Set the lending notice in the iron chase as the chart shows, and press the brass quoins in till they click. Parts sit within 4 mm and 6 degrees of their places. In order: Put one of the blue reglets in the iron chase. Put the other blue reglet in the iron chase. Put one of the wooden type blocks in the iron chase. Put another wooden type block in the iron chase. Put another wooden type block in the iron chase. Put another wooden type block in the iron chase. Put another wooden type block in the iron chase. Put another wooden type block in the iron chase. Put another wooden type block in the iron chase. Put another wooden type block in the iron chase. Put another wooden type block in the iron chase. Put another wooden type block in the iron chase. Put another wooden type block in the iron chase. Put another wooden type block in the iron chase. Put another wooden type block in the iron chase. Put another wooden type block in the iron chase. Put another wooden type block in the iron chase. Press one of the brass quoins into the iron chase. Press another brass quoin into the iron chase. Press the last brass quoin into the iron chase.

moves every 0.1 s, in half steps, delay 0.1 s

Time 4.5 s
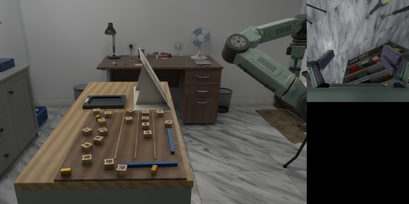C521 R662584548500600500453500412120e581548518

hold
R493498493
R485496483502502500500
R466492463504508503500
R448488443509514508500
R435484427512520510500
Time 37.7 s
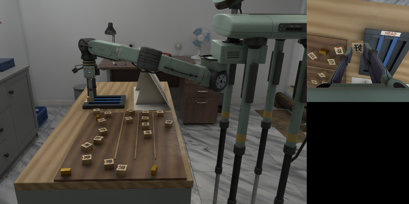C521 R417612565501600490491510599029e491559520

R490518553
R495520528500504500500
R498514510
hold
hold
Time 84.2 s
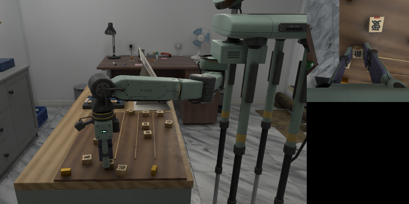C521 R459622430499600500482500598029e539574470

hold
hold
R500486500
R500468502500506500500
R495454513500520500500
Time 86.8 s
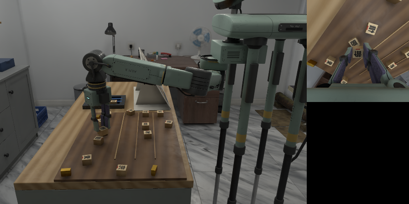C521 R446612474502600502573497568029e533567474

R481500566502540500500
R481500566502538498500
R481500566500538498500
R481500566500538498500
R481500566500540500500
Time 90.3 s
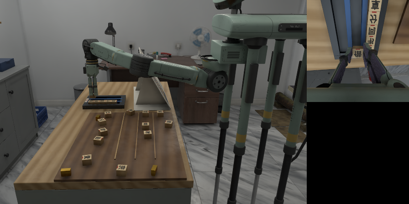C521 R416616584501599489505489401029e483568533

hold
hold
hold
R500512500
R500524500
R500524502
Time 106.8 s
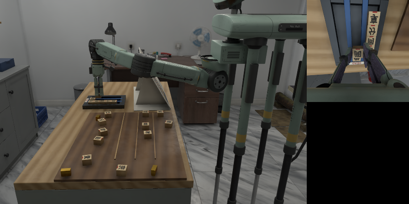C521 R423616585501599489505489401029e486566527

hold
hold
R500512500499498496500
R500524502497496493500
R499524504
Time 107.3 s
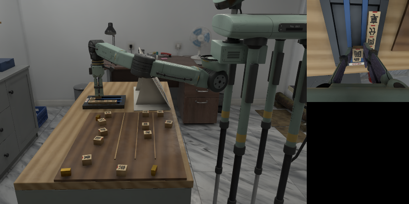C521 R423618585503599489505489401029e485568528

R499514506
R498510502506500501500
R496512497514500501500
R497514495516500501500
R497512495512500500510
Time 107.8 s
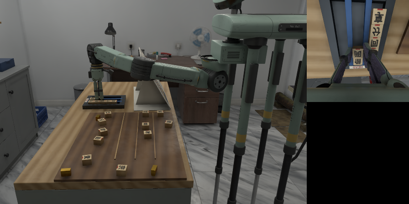C521 R423622585503600495506495400029e485571525

R498508498506500501504
R498506498502500500500
hold
hold
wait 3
R500482500
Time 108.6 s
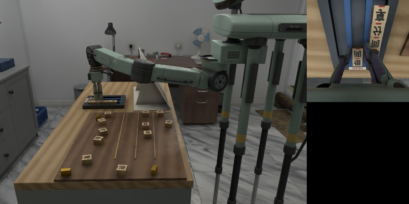C521 R422623584503600498506498400033e485572523

R505464495
R522456470500504500500
R542460439500508500509
R559474415502510500500
R567488407502512500500
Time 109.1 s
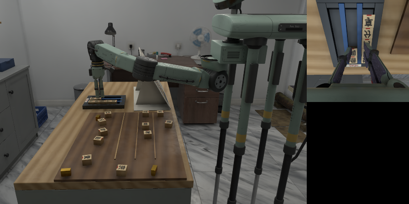C521 R428615576502600498502498400034e492568512

R568498401502514500500
R570500401500514500500
R573502406500512498500
R576500409500512498500
R580500411500512498500
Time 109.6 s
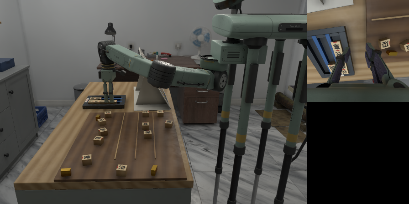C521 R446614552501600499491499400042e511569487

R583500416500514500500e599492431
R589502419500514500500e612480436
R593500426500512498500e612488444
R597500429502512498500e613506450
R598502435502510498500
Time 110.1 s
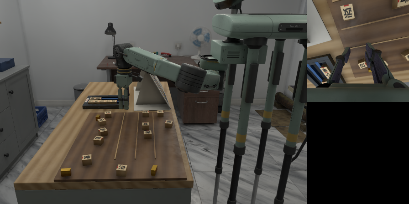C521 R469614531500600499479499402042e539568471

R603502440500506498500
R604500446
R605500449
R603502448
R599506452e624524499
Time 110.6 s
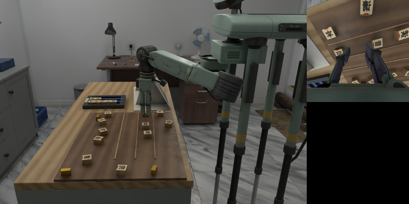C521 R495614516499600500476500403042e570574465

R588510456e624498513
R561516469e593490516
R534518484e551498510
R513512494
R502504498
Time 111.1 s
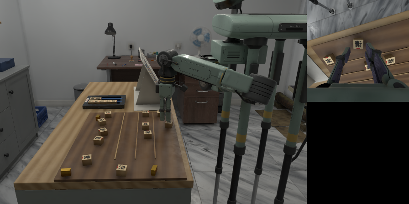C521 R512618508500600500476500403042e590575467

hold
hold
R500510500
R500518500
R500522500
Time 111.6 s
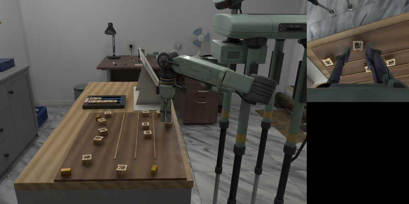C521 R512619508500600500476500403042e590576467

R500520500500502500479
R500514500
hold
R500502500
hold
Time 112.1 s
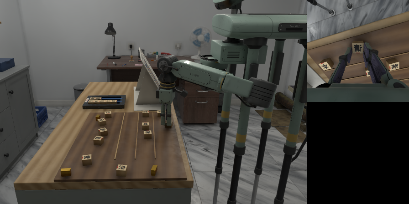C521 R512623508501600500475500403029e590578467

hold
R500486500500496500500
R500472500500492500500
R498464500500480500500
R494466501500468500500
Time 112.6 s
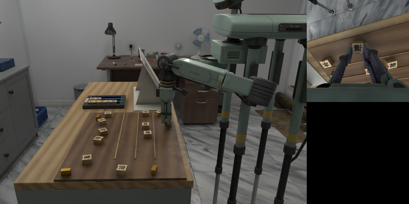C521 R512619508500600500479500402029e590575467

R485472503500462500500
R477478506502462500500
R470484507502460500500e477462504
R468490506502460500500
R468494508502462500500
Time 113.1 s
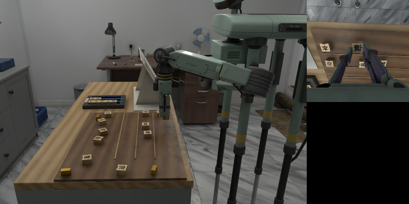C521 R507613509501600501513501401029e585565468

R466496508502460500500
R466496508500460502500
R468496506500462502500
R481498505500476502500
R491500502
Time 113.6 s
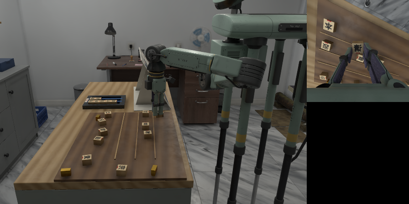C521 R498612511500600501545501411029e578559469

hold
hold
R487500504502484500500
R473498505502468500500e478476508
R466500508500462500500e469480504
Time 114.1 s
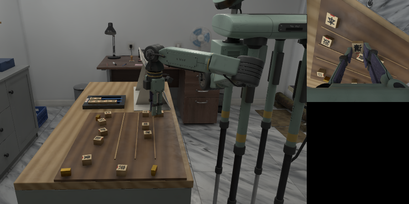C521 R496612511499600502553502415029e576557469

R466500508500460500500e462504495
R468500510502460502500e464508495
R467500512502460502500e469498500
R469500514500462502500e464506499
R469500514500462502500e462512497
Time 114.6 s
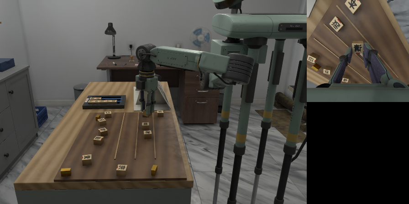C521 R487612514498600502579503439029e567557469

R466500516502460502500e465500502
R468500516502460502500e470488507
R470498519500460502500e463506501
R472500519500460502500e461512501
R472500519500462500500
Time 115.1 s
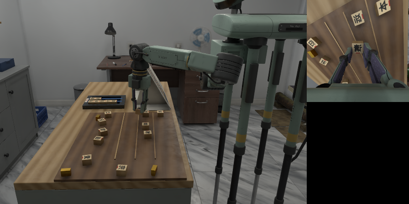C521 R479612518496600501596504471029e557559470

R472500519500462502500
R472500521502460502500e462506505
R474500521502460502500e461516503
R475500524500462502500e464502507
R475500524500460502500e467486514
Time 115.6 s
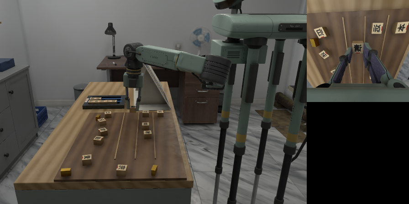C521 R472612524495600500600505506029e548558471

R475500526500460502500e462504509
R475500524500460502500e460512509
R477500526500462502500
R479498526500460502500
R479500526500462502500e468490516
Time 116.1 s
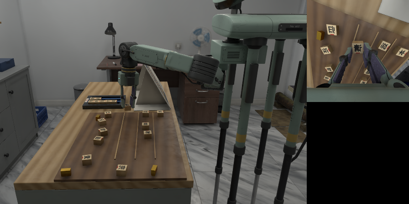C521 R465612531494600497590506543029e538557475

R479500526500460502500e459512513
R479500526500460500500e459510515
R478500528500460500500
R480500529500462502500
R482500529500460502500e466500518
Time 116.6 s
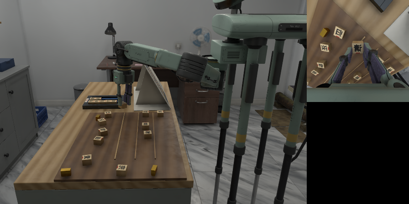C521 R460612538495600495569507572029e529556480

R482500529500460502500e460516517
R480500529500462502500e461508521
R480500529500462502500
R482498529500460500500
R482500529498460500500
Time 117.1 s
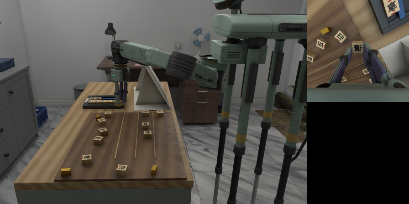C521 R456612545496600493542508590029e520556485

R482500529498462500500
R482500529500460502500e465512522
R482500529500460502500e464522520
R480500531500464500500e465510526
R477500536498468500500e465494536
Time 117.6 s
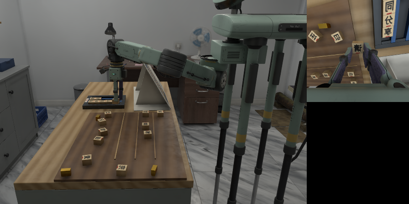C521 R451612553499600491508509599029e511557492

R465500556498480502500
R453500575
R444500589
R442502593500500500500
R444506589
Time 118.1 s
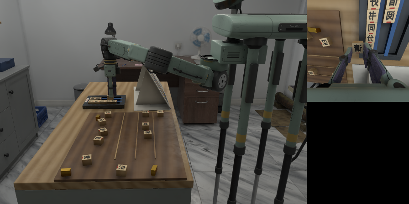C521 R440612570501599490496510599029e497557510

R450512580500500502500
R468518551
R483520527
R494516509
hold
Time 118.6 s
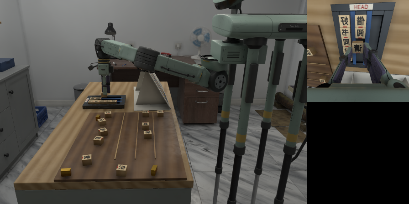C521 R431616585500599489496511599029e489559523

hold
hold
R498512500
R498524500
R499524504
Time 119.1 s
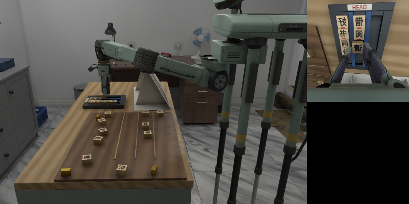C521 R431618585500599490496510599029e489561522

R501514506
R500512502506500499500
R499514496512500500500
R495514493516500501500
R495510495514500501510
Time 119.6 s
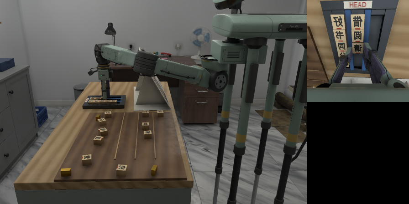C521 R430622585500600496496504600029e489564519

R496508497508500500504
hold
R500504500
hold
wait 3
R500480500
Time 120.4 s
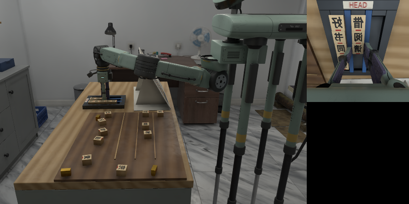C521 R430623585500600500496500600033e490565517

R500460500
R500448500
R500448500
R500460500
R500474500
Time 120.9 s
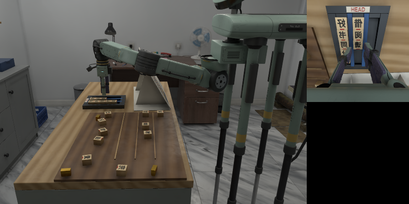C521 R430613585500600500496500600033e491560518

hold
hold
hold
B500502500
B502508500
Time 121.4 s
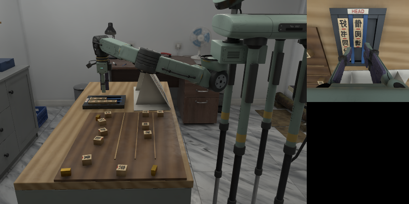C521 R430611584500600500496500600033e491560518

B504517500
B507525500
B509532501
B510537501
B510539501
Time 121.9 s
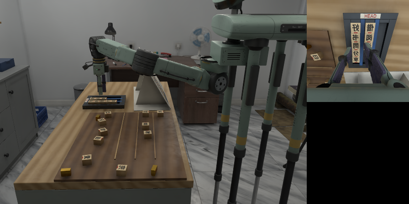C521 R426611571500600500495500600033e487559505

B510538500
B510536500
R500500500 B508531500
B506525501
B504517500
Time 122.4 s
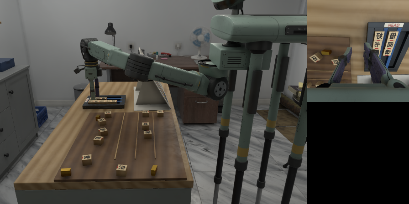C521 R422611553500600500495500600033e483560487

B502508500
hold
hold
hold
hold
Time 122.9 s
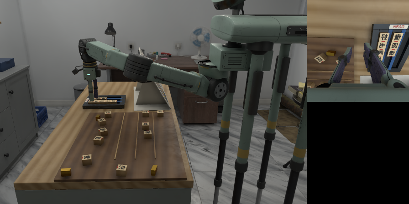C521 R422611551500600500495500600033e483559485

R503500486500500500509
R506500467
R510502437500498500500
R512504413500496500500
R515504397
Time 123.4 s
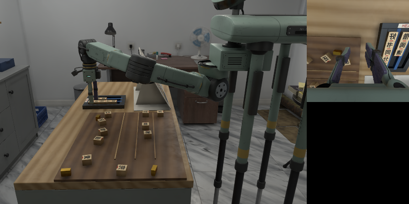C521 R423611539500600500494500600042e488559476

R516504393500496500500
R517504391500496498500
R516502393500494498500
R517502391
R517504391498496500500
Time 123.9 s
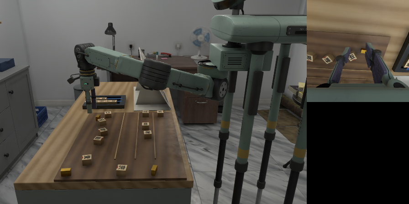C521 R427612511500600500490500600042e501560459

R517504391498496500500
R516504393500494500500
R516504393500494500500
R517504391
R516504393498496498500
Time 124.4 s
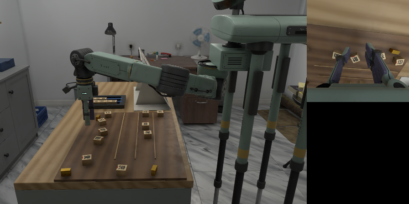C521 R432613483499600500486500599042e515562448

R517504391498494498500
R519504392500494500500
R519504392500496500500
R516504393500496500500
R516506395498496500500
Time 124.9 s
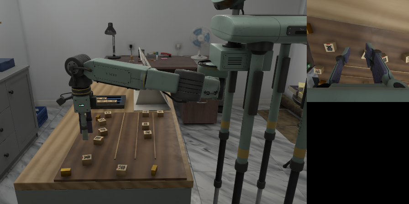C521 R436614455500600501482499598042e525564441

R514508403498496500500
R514512417
R509516443500498500500
R504518470
R502514490
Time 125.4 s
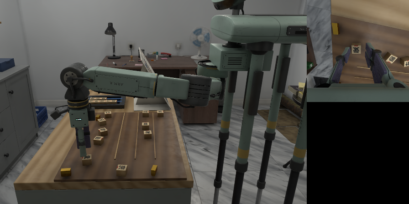C521 R439617437500600501480499598042e528567439

R500506498
R500500500
hold
hold
R500508500
R500518500
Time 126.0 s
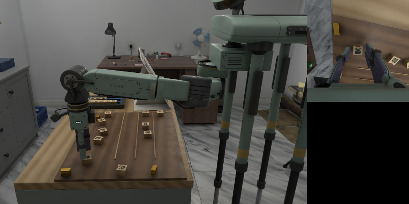C521 R439618437500600500480500598042e529567439

R500524500
R500520500498500500479
R500512500
R500506500
hold
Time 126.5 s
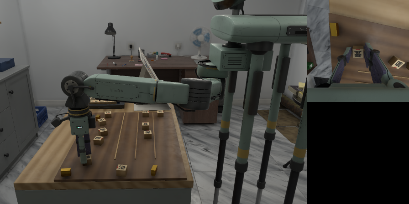C521 R439622437500600499480501598030e529569438

hold
R500486500
R500470502502506500500
R500454512500520502500
R500454522500530500500
